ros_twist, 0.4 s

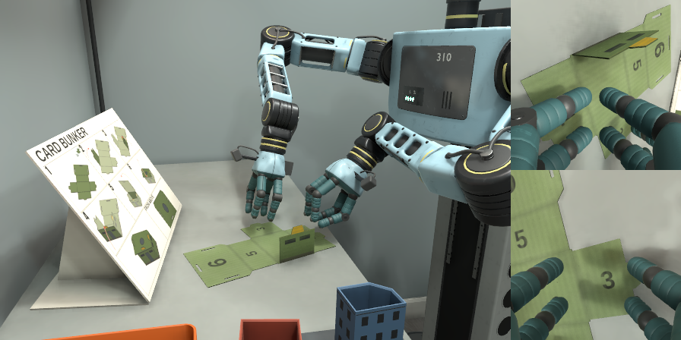R 477 -107 847, 32 17 -93, -16 -96 -23, 49, tips 19 -33 131, 19 32 131, -19 32 131, -19 -32 131. L 393 -2 860, 66 -7 -75, 73 -18 66, 5, tips 19 10 131, 19 -11 131, -19 -11 131, -19 11 131. Base. Camera 804 670 1204, -36 -88 -29, -92 39 -2

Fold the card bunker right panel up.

right_twist: {linear: {x: 0.025, y: -0.006, z: -0.019}, angular: {x: -0.22, y: 0.08, z: 0.40}}
right_gripper: {position: 0.049}
right_thumb: {thumb_x: 0.000, thumb_y: 0.000, thumb_z: 0.000}
right_index: {index_x: 0.000, index_y: 0.000, index_z: 0.000}
right_middle: {middle_x: 0.000, middle_y: 0.000, middle_z: 0.000}
right_ring: {ring_x: 0.000, ring_y: 0.000, ring_z: 0.000}
left_twist: {linear: {x: 0.022, y: -0.033, z: -0.056}, angular: {x: -0.11, y: -0.06, z: 0.42}}
left_gripper: {position: 0.005}
left_thumb: {thumb_x: 0.000, thumb_y: 0.000, thumb_z: 0.000}
left_index: {index_x: 0.000, index_y: 0.000, index_z: 0.000}
left_middle: {middle_x: 0.000, middle_y: 0.000, middle_z: 0.000}
left_ring: {ring_x: 0.000, ring_y: 0.000, ring_z: 0.000}
cmd_vel: {linear: {x: 0.000, y: 0.000}, angular: {z: 0.000}}
